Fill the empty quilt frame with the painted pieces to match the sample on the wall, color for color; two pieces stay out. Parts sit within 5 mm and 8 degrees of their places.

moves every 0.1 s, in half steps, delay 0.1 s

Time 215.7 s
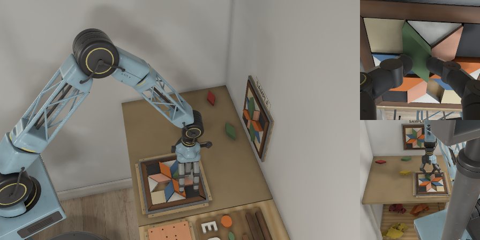C550 R488828465486599497520500402017t500478675i530603672m500518678r470604672e429666457

R497500498
hold
R498502499
R498504499
R500504500
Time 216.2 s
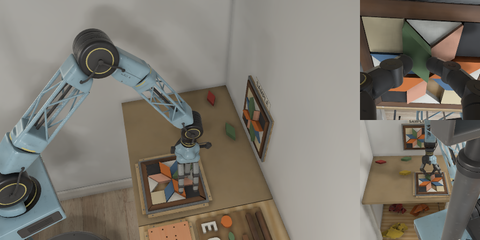C550 R488828465486599497520500402017t500478675i530603672m500518678r470604672e429666457

R500504500
R500506500
R500508500
R502508501
R500508500
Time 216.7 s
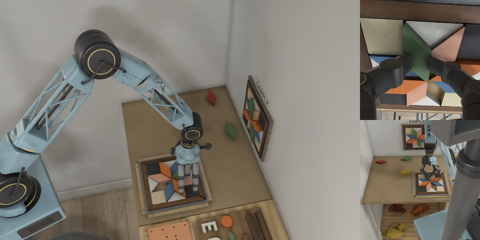C550 R488830465486599497520500402017t500478675i530603672m500518678r470604672e430667457

R500506500
hold
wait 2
Rt500504499i500502499m500495498r500501499
Rt500501500i500510494m500498499r500510494
Rt500498500i500516489m500503500r500516489
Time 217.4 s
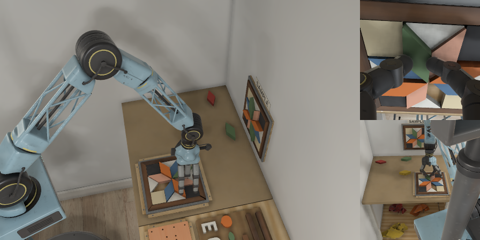C550 R488831465486599497520500402017t500478676i530604672m500518678r470604672e431668457

Rt500497500i500516489m500504500r500516489
Ri500513490m500504500r500512490
hold
hold
Rr500503497
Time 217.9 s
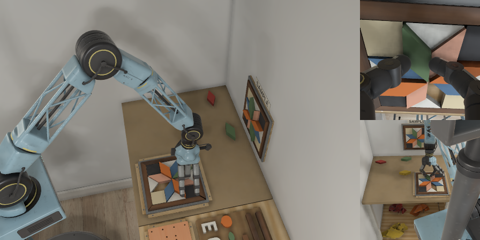C550 R488831465486599497520500402024t500476676i530624658m500522678r470620661e431668457

Rr500503497
Rr500503497
R500496500r500503497
R500486500r500506494
R505480504501504498500r500507494
R512480514501508496500
R526486529500514493500r500505496
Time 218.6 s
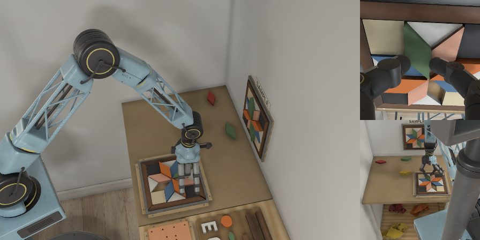C550 R488828465487599498518501402024t500475676i530624657m500522678r470621661e430667457

R541494545500524490500r500503497
R552500558501530486500r500501499
R561500569500532483500
R566500573499534482500
R566500576499536482500
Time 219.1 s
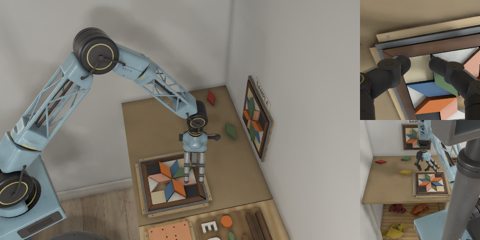C550 R501827480498600500494500400024t500475676i530624657m500522678r470625657e427670465

R566500576499536482500
R566500576497534480500
R568500577494534481500
R568500577493534480500
R568500577491534481500
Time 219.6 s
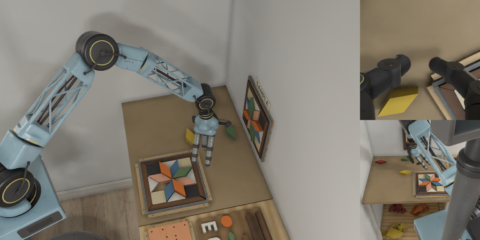C550 R519827500512599495462500407024t500475676i530625657m500522678r470625657e423684483

R567502574491536481500
R566502573490534483500
R564502569491532486500
R554500562492528487500
R544502545494522488500
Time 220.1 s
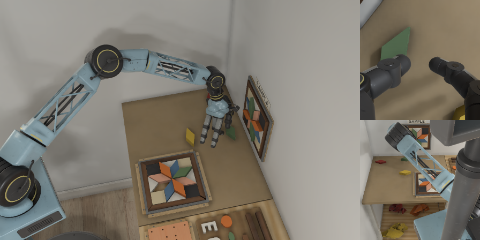C550 R536827519522596481435499424024t500475676i530625657m500522678r470625657e421710499

R529502528496516492500
R513506512498508496500
R505506504
hold
hold
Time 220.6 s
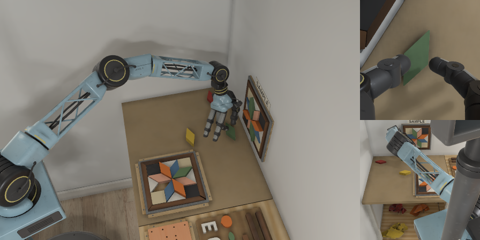C550 R541828525524594475428500431024t500475676i530625657m500522678r470625657e424724500

R500500500
hold
R500504500
R500510500
R498516499
R497520500
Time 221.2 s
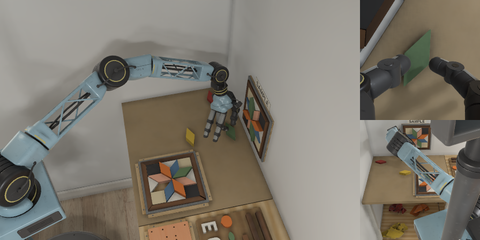C550 R541830525524594476428500430024t500475676i530625657m500522678r470625657e424724500

R499520502
R502514501
R501508498
hold
hold
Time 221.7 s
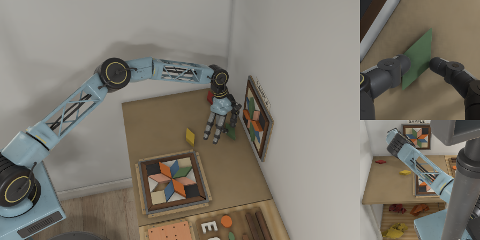C550 R541833525524594476428500430024t500475676i530625657m500522678r470625657e425727500

hold
R500500500t500503500m500498500
R500502500t500505500m500496500
hold
Rt500504500m500496500
Rt500499500m500496500
Rt500501499m500498499
Rt500504499i500497503m500494498r500496503
Ri500493506r500493506
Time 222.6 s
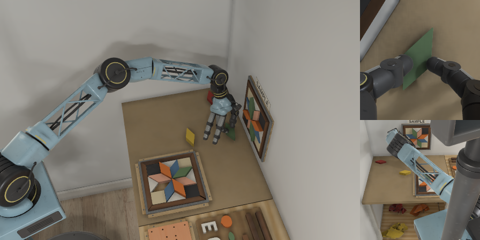C550 R541833525524594476428500430017t500478676i530625657m500518678r470625657e425727500

Rt500505499i500492507r500493506
Ri500493506r500492506
Ri500495504r500492506
Ri500496503r500492505
Rr500493505
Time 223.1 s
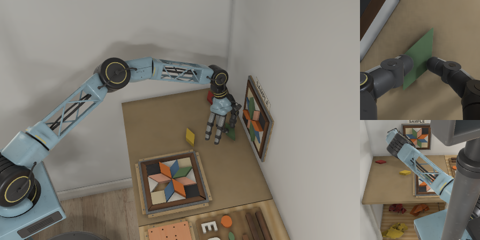C550 R541833525524594476428500430017t500479676i530615665m500519678r470614666e425727500

R500496500r500494504
R500484500i500499501r500495503
R498466499500498500500t500503499m500495498r500498501
R495450496500496500500i500501499m500496499
R487448488500492500500i500502498r500503498
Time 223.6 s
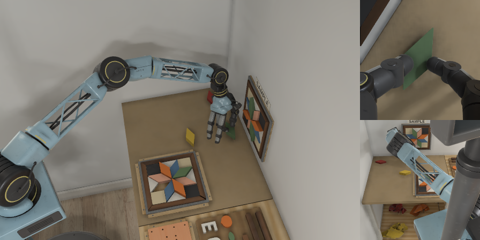C550 R541830525524594476429500430017t500479676i530613667m500519678r470605672e424724500

R473464473500482500500i500504497r500504498
R459480458500472500500m500496498r500504498
R447490447499464502500
R439496441497462500500i500504497r500502498
R431500435498458499500i500502498r500502498
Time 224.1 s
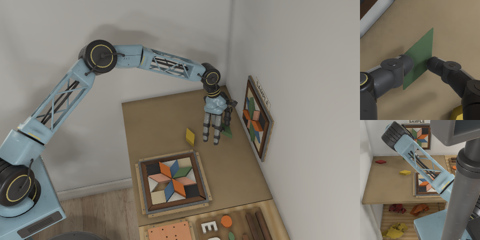C550 R533822517528594481444501417017t500479676i530614666m500519678r470610669e415704500

R426500428500456500500i500501499m500495498r500500499
R424498424499454502500t500504498i500499501m500494498r500496502
R427500424499454502500i500495503r500494504
R424500427499454502500i500495503r500495503
R427500427500456503500r500496502
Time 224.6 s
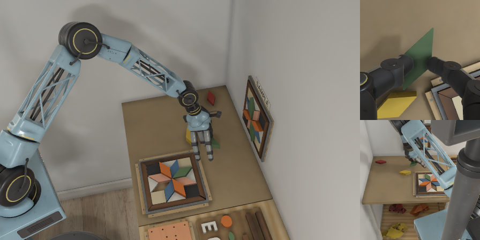C550 R514822498535594494483500402017t500479676i530614666m500519678r470607670e410676487

R432500433500458503500i500495503
R442500440500462503500i500494504r500499501
R446500445500466503500
R449500448500468503500
R451500449500470503500
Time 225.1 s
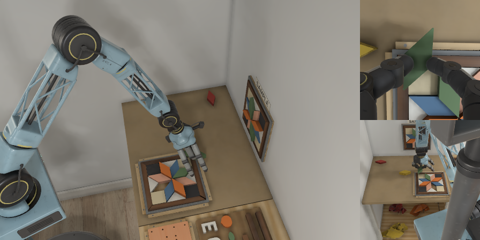C550 R497822482534594507520500402017t500479676i530605671m500519678r470604672e417657460

R452500450500470503500
R452500450500468503500
R452500450500468503500
R451500449502468501500e518484411
R449500448502466501500e514486413
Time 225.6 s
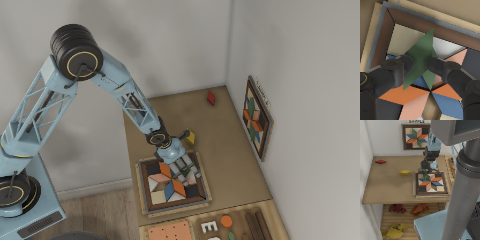C550 R484822469531594516548499412017t500479676i530604672m500519678r470603672e423650436

R439500441500462503500e514486403
R435500433500458503500e511486397
R440500436502460501500e508490404
R448502449502464501500e507496416
R459502458500472503500e507500426
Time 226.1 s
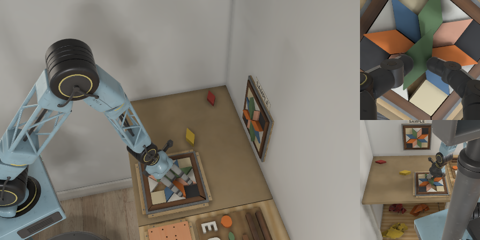C550 R470822454524594525574499433017t500479676i530604672m500519678r470603672e425647415

R474506471500482503500e509504447
R489512487499492502500e513510475
R497512498e512510494
R500506500t500503499i500501499m500496498r500501499e507506498
R501500498502500501500i500503498m500496499r500504498e501502498
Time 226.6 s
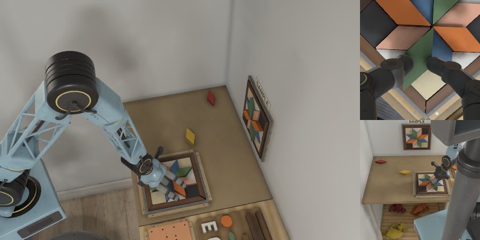C550 R463824448519594528583499444017t500479676i530604672m500519678r470603672e427647406

Ri500504497r500505497
R500500500i500504497r500505497
hold
R500502500
R502504501
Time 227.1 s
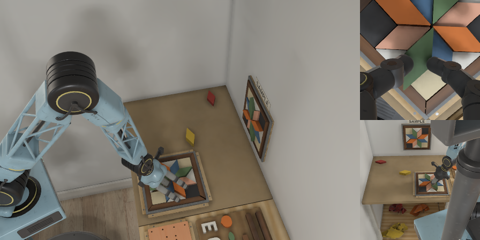C550 R463824448519594529583500444017t500479676i530608669m500519678r470609669e427647406

R500506503
R499506502
R500508500
R501508498
R500510500
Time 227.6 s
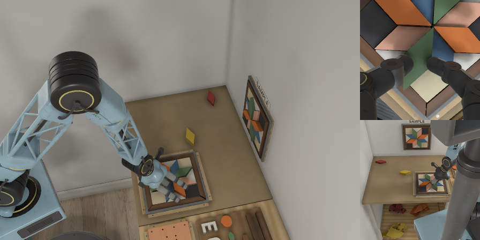C550 R464825448519594529583500444017t500479676i530609668m500519678r470609669e429649407

R500508500
R500508500
R500508500
R500506500
R503504502i500501499r500501499
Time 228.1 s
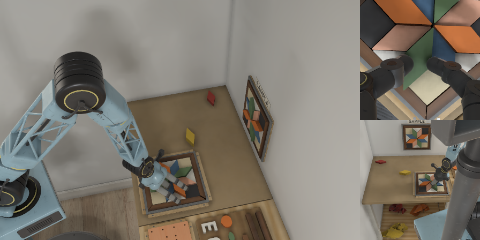C550 R464828448519594529583500444017t500479676i530609668m500519678r470609669e431650409

R503500502
R503500502
hold
R500504500
R498506499
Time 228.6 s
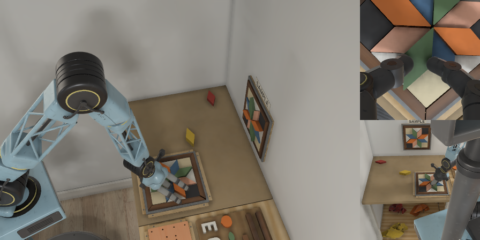C550 R464828449519594529583500444017t500479676i530610668m500519678r470610668e431651410

R500506500
R500506500
R500508500
R498508499
R498508499
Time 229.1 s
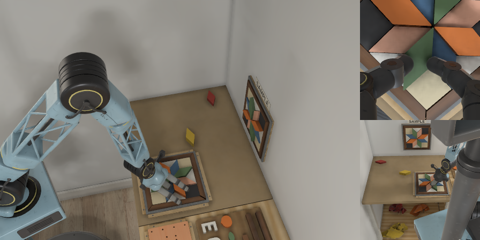C550 R464830449519594529583500445017t500479676i530610667m500519678r470610668e432652411

hold
hold
hold
R500500500i500501500
Rt500498500i500504498m500501499r500504497
Rt500491500i500510493m500508500r500510493
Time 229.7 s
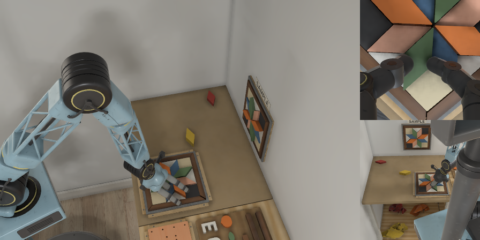C550 R464831449519594529583500444017t500479676i530611667m500519678r470610668e433653412

Rt500486500i500512491m500513500r500513490
Ri500510492m500512500
Rm500507500r500506495
hold
hold
hold
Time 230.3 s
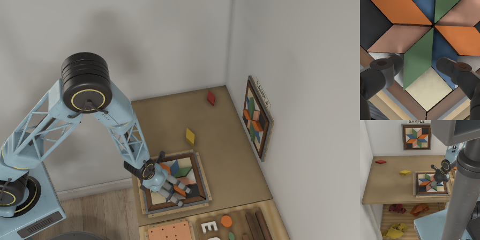C550 R464831449519594529583500444044t500465676i530624657m500532678r470625656e433653412

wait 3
R500498500
R500488500
R500476500
R500460493
R499452484499498502500
R502458467495498504500
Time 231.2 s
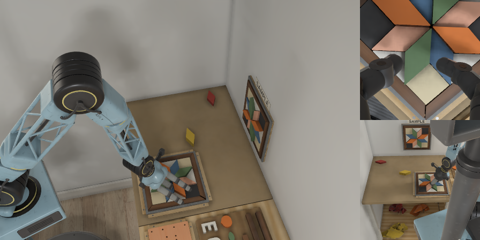C550 R464825448519594528583500444044t500465676i530625657m500532678r470625656e430649408

R504472454491500506500
R506480445491500506500
R505480439491500508500
R503480435491500508500e480494426
R504478426488500509500e474490444
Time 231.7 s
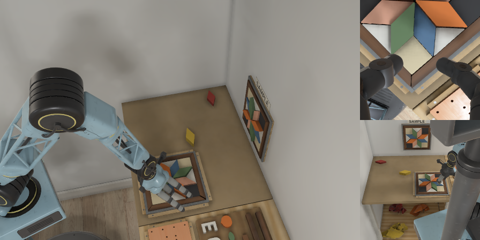C550 R465818434514597521583500445044t500465676i530625657m500532678r470625656e423645389

R504474416486500509500
R506470403485500511500
R509468397483500513500
R508470402485500511500
R507472413486500509500
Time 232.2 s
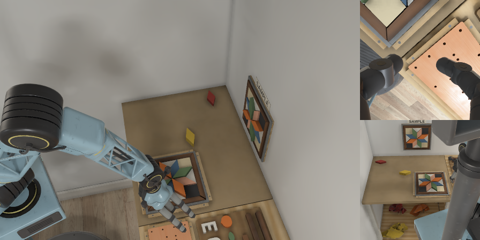C550 R467810410505600508583500445044t500465676i530625657m500532678r470625656e414642374

R505478429487500508500
R504486454491500506500
R503492475495500504500
R501496488496500502500
hold
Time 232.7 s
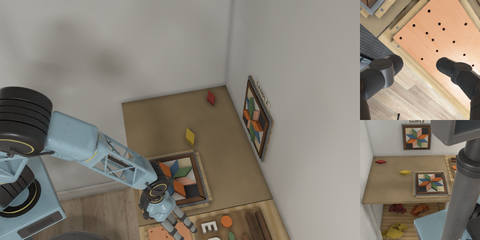C550 R468806395500600501583500445044t500465676i530625657m500532678r470625656e409640370

R500500503
hold
hold
R500500500
hold
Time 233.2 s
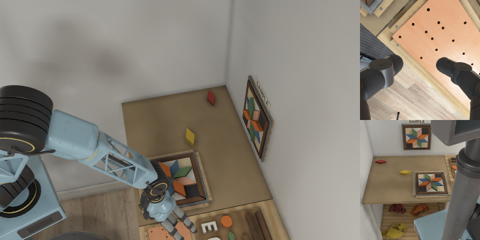C550 R468806395500600500583500445044t500465676i530625657m500532678r470625656e409640371

hold
hold
hold
hold
hold
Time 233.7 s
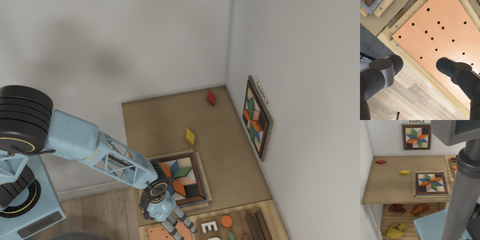C550 R468806395500600500583500445044t500465676i530625657m500532678r470625656e409640371

done
